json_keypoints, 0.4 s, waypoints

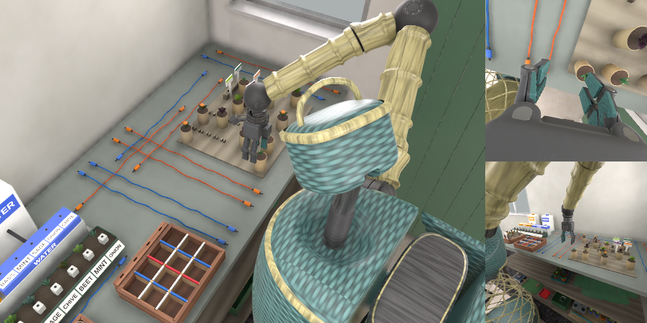R 507 -358 946, 0 2 -100, 17 -99 -2, 65. Base. Camera -104 493 2060, 41 -53 -75, -78 -62 1
{"arm": {"points": [506.8, -360.0, 1066.4, 499.8, -315.9, 947.1, 514.0, -400.2, 945.8]}, "base": [0.0, 0.0, 0.000]}

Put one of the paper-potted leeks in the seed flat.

{"arm": {"points": [512.5, -398.4, 1064.5, 505.3, -355.9, 944.7, 519.4, -440.2, 944.4]}}
